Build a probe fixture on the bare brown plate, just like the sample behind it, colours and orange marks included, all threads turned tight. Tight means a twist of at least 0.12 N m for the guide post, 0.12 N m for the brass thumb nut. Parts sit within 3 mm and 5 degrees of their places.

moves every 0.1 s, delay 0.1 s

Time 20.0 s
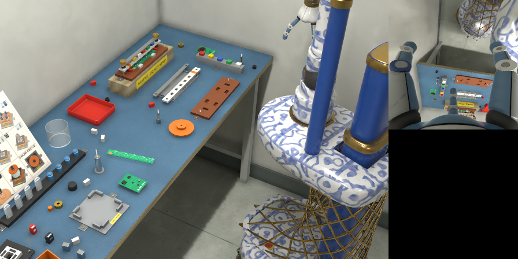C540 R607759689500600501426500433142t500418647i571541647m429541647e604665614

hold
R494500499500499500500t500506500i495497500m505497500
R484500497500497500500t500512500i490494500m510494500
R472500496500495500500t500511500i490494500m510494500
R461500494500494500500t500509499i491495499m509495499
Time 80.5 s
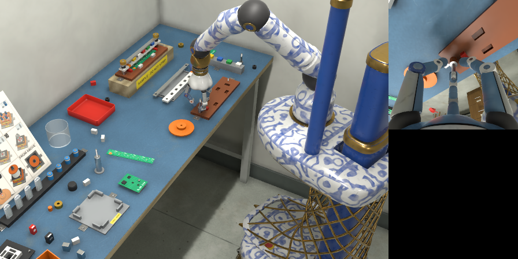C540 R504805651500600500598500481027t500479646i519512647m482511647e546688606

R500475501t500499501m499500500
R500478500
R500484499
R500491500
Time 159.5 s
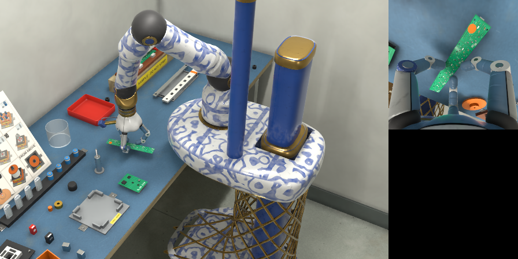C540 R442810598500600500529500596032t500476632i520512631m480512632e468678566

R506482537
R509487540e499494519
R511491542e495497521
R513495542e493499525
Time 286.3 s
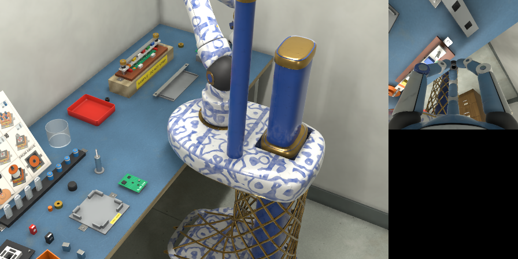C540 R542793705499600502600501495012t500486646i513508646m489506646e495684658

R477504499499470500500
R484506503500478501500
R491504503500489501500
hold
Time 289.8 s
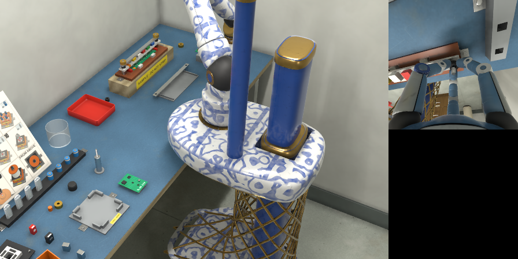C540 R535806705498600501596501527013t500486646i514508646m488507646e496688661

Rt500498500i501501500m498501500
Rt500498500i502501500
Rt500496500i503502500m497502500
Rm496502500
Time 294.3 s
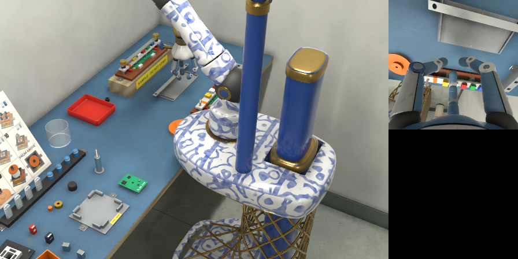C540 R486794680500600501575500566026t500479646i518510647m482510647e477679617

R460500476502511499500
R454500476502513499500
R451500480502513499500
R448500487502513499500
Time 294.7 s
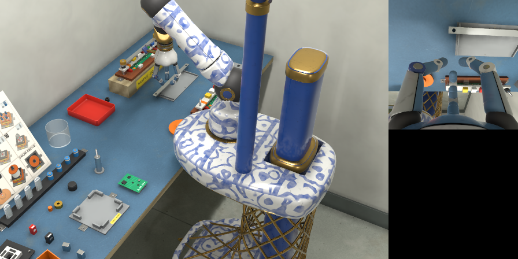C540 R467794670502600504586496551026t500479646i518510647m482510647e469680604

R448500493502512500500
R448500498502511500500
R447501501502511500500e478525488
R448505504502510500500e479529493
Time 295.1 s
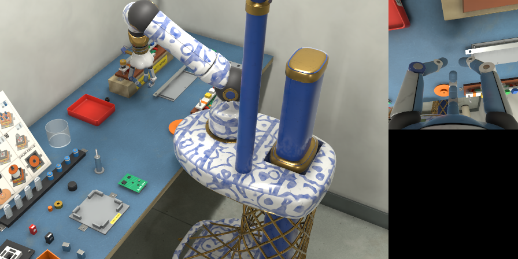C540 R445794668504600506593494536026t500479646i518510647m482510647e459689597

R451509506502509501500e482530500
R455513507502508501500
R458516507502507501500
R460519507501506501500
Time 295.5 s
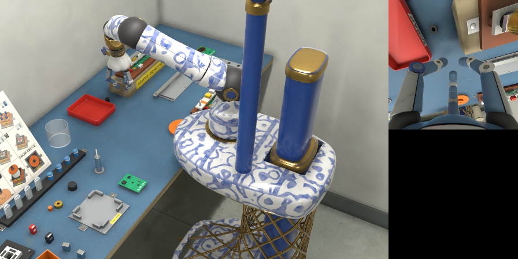C540 R425799670505600508597493524026t500479646i518510647m482510647e452703598

R462519507501506501500
R469516507501505501500
R478511505501503501500
R489505503501502502500
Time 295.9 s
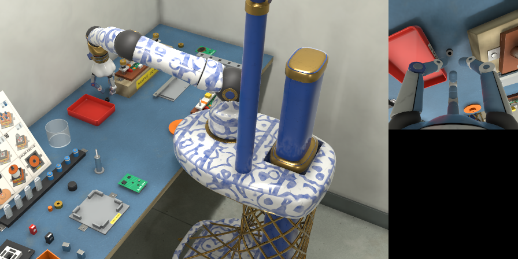C540 R411805672506599508598493517026t500479646i518510647m482510647e449715603

R497502502
hold
hold
hold
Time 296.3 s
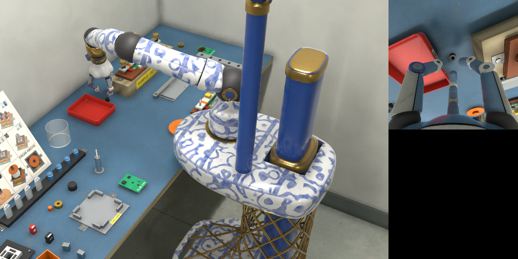C540 R411806672504599509598494516026t500479646i518510647m482510647e449715603

hold
hold
R501499501
hold
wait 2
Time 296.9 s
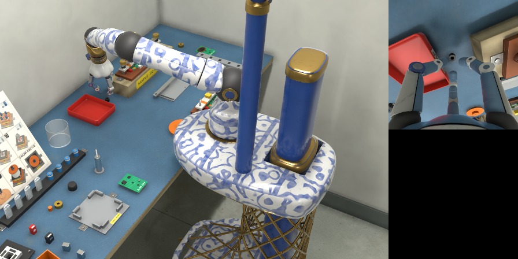C540 R411806672504599509598494516026t500479646i518510647m482510647e449715603

R500505500
R499511500
R499518500
R500521500
R501517501
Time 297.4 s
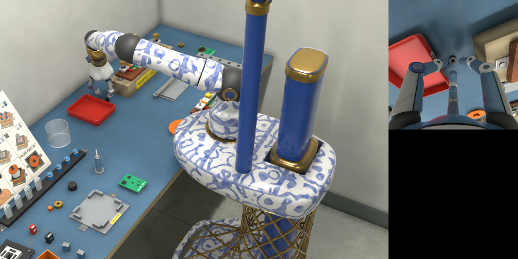C540 R410811672505600509598494516026t500479646i518510647m482510647e449719604

R501511501
R500505501
hold
hold
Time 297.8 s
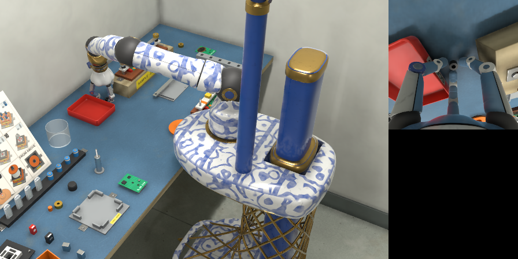C540 R411816673504599509598494516026t500479646i518510647m482510647e449721605

Rt500502500i498499500m502499500
Rt500504500i496498500m504498500
Rm504498500
Rt500504500i496497500m505498500
Rt500504500i496497500m505497500
Rt500504501i495497500
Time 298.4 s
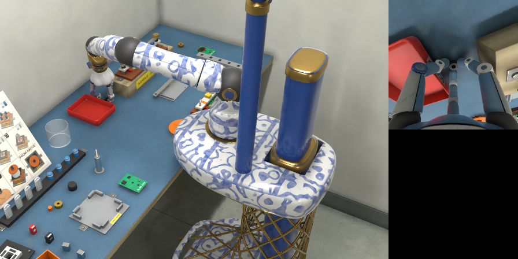C540 R411816673504599509598494516017t500483646i514508647m487508647e449721605

Rt500499500i498499499m501499499
Rt500503498i494497497m505497497
Rt500506496i491495494m510495494
Rt500509496i489494494m512494494
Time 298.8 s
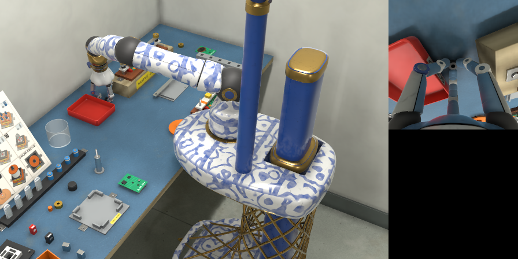C540 R411816673504599509598494516014t500484646i513507647m488507647e449721605

hold
Rm510495494
hold
hold
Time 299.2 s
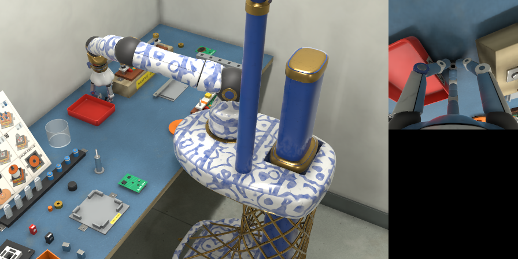C540 R411816673504599509598494516012t500485646i512507646m488506646e449721605

R502493499500499500500m510495495
R505485499
R513473497500498500500e502477489
R522464495500496499500e504468483
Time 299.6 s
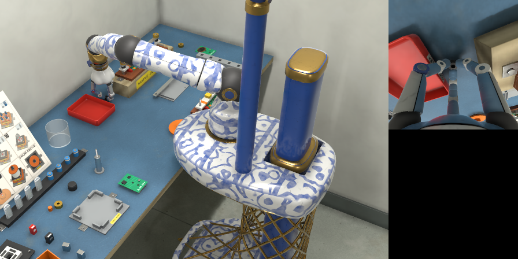C540 R412811672504599509598494517012t500485646i512507646m488506646e449715602

R530460492500494499500
R535463491500494500500
R542471490499493500500
R547481488499491499500
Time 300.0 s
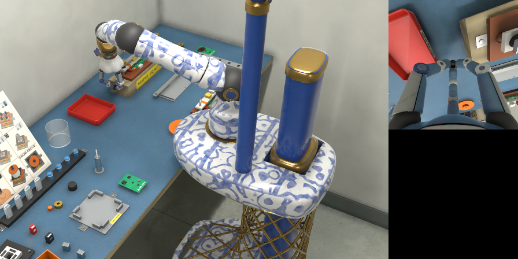C540 R425796670502599510597495525012t500485646i512507646m488506646e454697595

R550490487499491499500
R552496487499491499500
R553499487499490499500
R554500487500490499500e520475499
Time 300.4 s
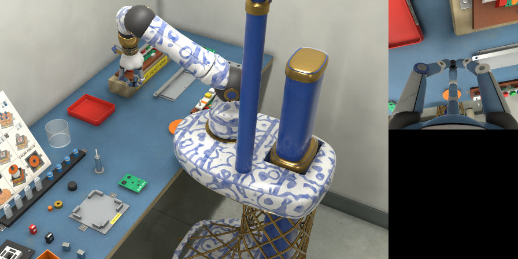C540 R446792665501600510592495538012t500485646i512507646m488506646e463683594

R553500487500491499500i491493495
R553500487500491499500
R553500488499490499500
R553499488499490499500
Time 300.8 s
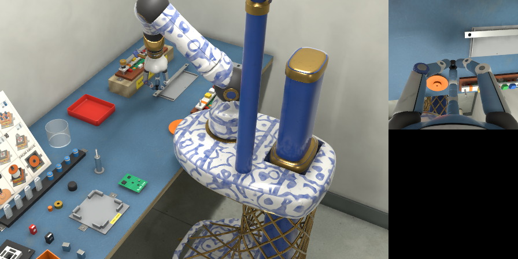C540 R469792660500599510586495551012t500485646i513506646m489506646e474672596

R552499487500491499500
R552500487500491499500
R552501488500491499500
R549502489500491499500
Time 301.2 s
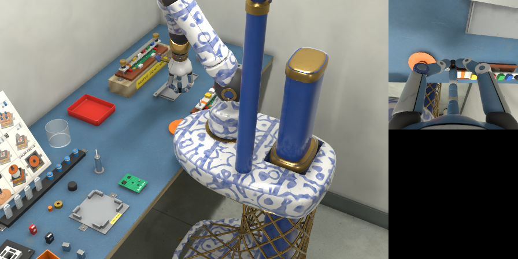C540 R491792655499599510578495562012t500485646i513506646m489506646e489664601

R538504491500493499500
R526505493500496499500
R513504497500498499500
hold
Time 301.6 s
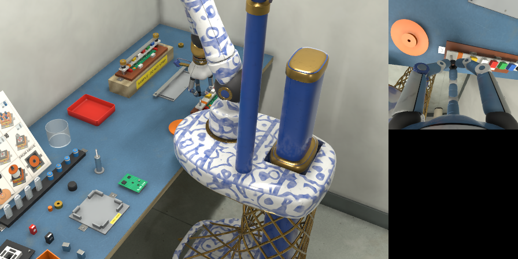C540 R506794652498599510572494569012t500485646i513506646m489506646e497661606

hold
hold
hold
R500502500
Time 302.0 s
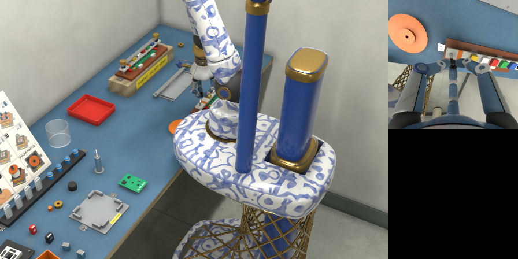C540 R506794652499599510572494569012t500485646i513506646m489506646e497661606

R499504500
R498506500500500501500
R498506499
R499506499
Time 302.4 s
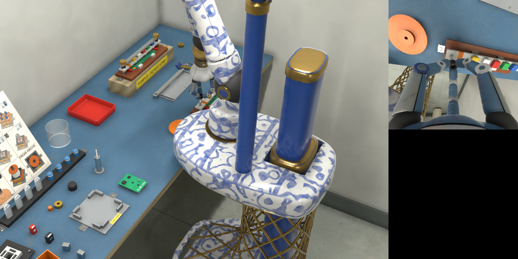C540 R506796652498599510572494569012t500485646i513506646m489506646e497662609

R500506500
R500505501
R500503500
R500502500t500508496m509495496
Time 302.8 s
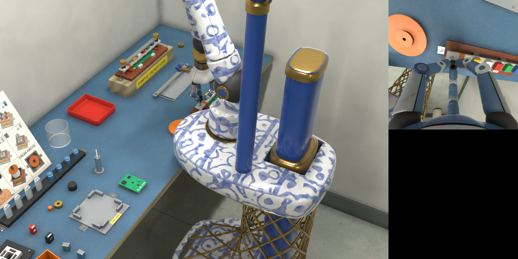C540 R505798652498599510572494569012t500485646i513506646m489506646e497663611

Ri489495495
hold
R500499500
Ri490493494m510495495
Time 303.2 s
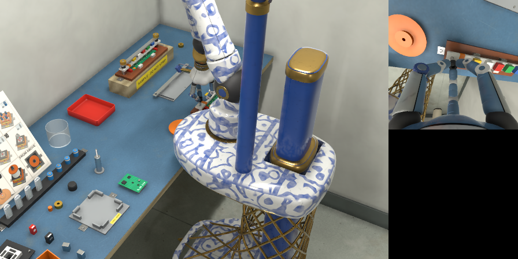C540 R505799652498599510572494569012t500485646i512507647m488507647e497663611

R500500500
R500502500
R500505500
R500508500
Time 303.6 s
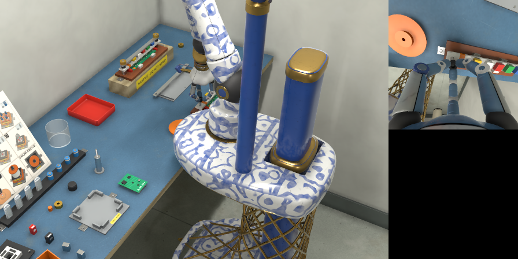C540 R505800652498599510572494569012t500485646i512507646m488507647e497664612

R500510500
R500510500
R500509500e501506510
R500507500
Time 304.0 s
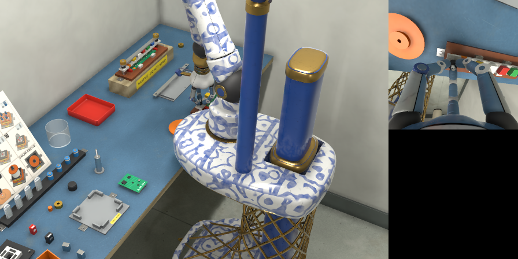C540 R505804652498599510572494569012t500485646i513507646m488507647e498666617

R500504500t500506497i492495496m507496496
Rt500502499i497498499m503499499
Rt500499500i501500500m499500500
Rt500499500i501501500m499501500
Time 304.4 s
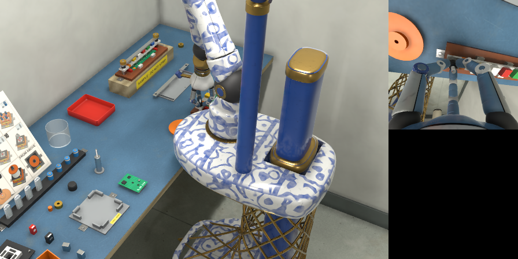C540 R505805652498599510572494569014t500484646i513507647m488507647e498666619

Rt500498500i501501500m498501500
Rt500498500i502501500m498501500
Rt500496500i503502500m497502500
Rt500497500i504502500m495503500
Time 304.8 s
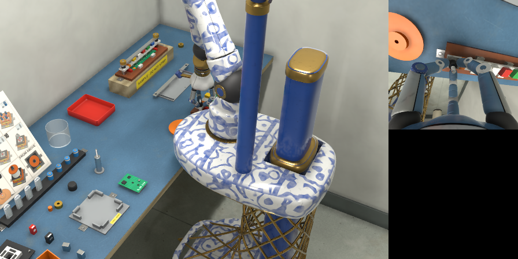C540 R505805652498599510572494569019t500481646i516508647m486508647e498666619

hold
hold
Rm499501500
Ri500501500
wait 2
R500495500
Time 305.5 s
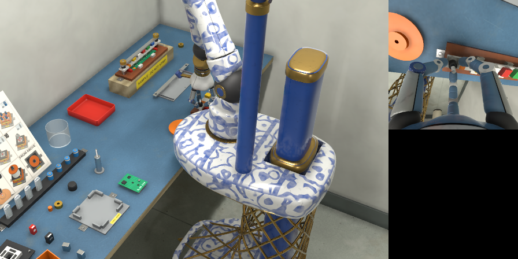C540 R505805652498599510572494569026t500479646i518510647m482511647e498666619

R500488500
R500481500
R500477500500498500500t500497501i502501500m498501500
R499478501499492499500t500491501i507504500m493504500
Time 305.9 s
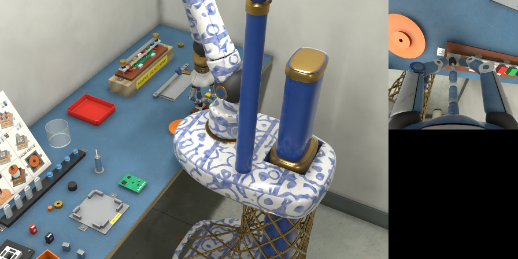C540 R505799652498599510572495570026t500479646i518511647m482511647e497663610

R498483501499484498500i508504500m493504500
R496491503500474497500t500494500
R495497504500466496500
R494500504499462496500
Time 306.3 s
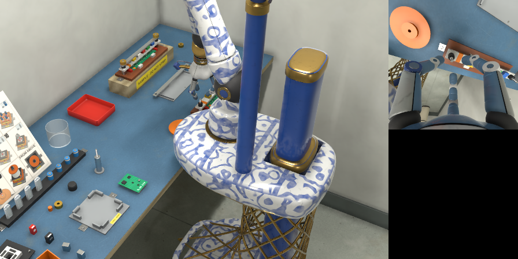C540 R504793652498600509554493584042t500471647i525514647m475514647e498661606

R495501502499462497500
R496500501499462497500
R496499500499462497500
R496500499499462498500
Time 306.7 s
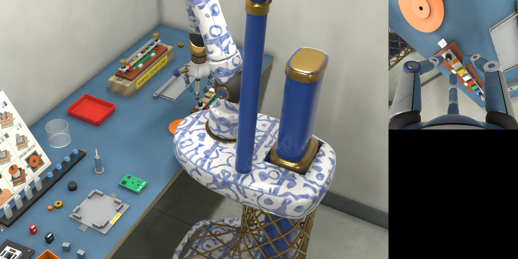C540 R502793653499600507494493600044t500470647i526515647m475515647e501660608

R497500499499462498500
R498500500499462498500
R497499500499462498500
R497500501499462498500
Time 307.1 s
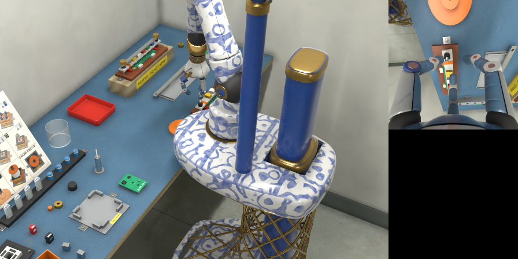C540 R501793653499600505441495581044t500470647i526515647m475515647e504660610

R496501503499462499500
R493503511499463499500
R489504521499464499500e495509517
R486506531499469499500
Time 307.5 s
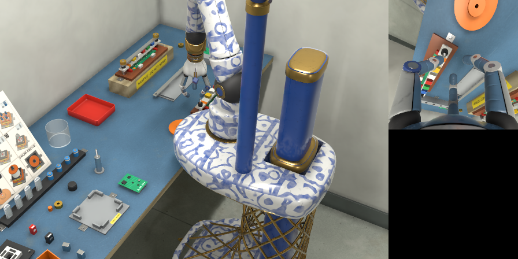C540 R498794656499600503407498537044t500470647i526515647m475515647e505662614

R484508538499474499500
R483509541500479500500
R483509540500481500500
R483509540500482500500
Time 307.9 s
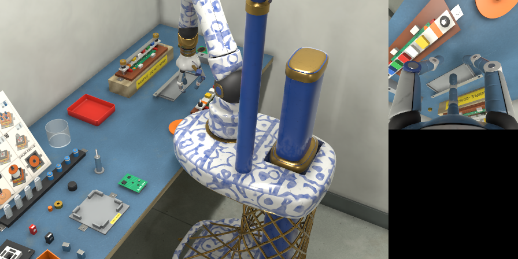C540 R491798672500600501400500501044t500470647i526515647m475515647e501670626

R483509540500482500500
R484509540500482501500
R484508541501482501500
R483508541501482501500
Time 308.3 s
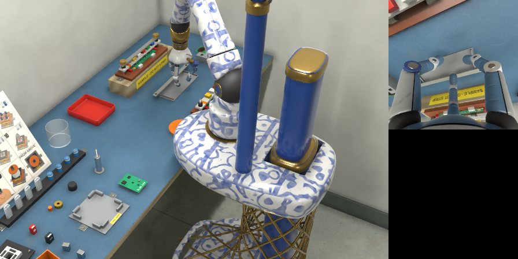C540 R484801688500600500404500474044t500470647i526515647m475515647e499680637

R483509539500482500500
R487508532500485500500
R491505523501490501500
R495502512501495501500
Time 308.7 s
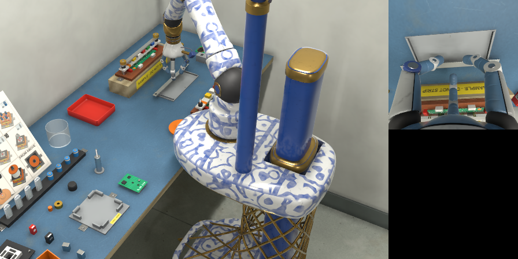C540 R478805703500600499412500452044t500470647i526515647m475515647e498690645

hold
hold
R500499500
R500500500
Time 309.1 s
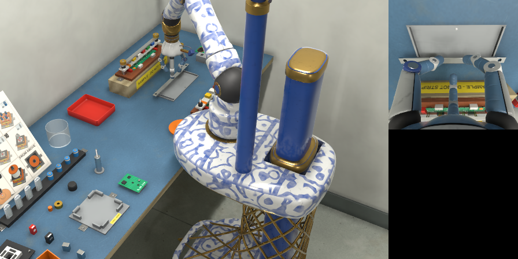C540 R477805705500600499414500449044t500470647i526515647m475515647e498691646

R500505501
R501511501500499500500
R501517501
R501521501501499500500
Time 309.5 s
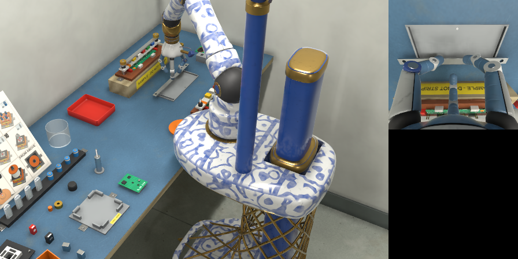C540 R477808705500600499414500449044t500470647i526515647m475515647e498694647

R500517501
R500512500
R500505500
hold
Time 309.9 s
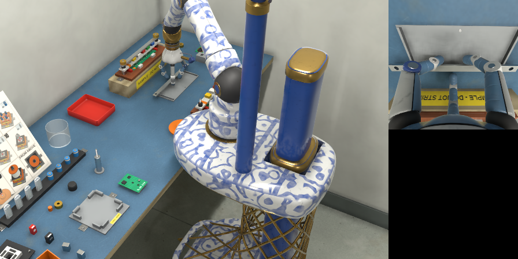C540 R477815706500600500415500448044t500470647i526515647m475515647e497697649

hold
Rt500506500i494497500m505497500
hold
Rt500506500m505497500
Rt500506500i494497500m505497500
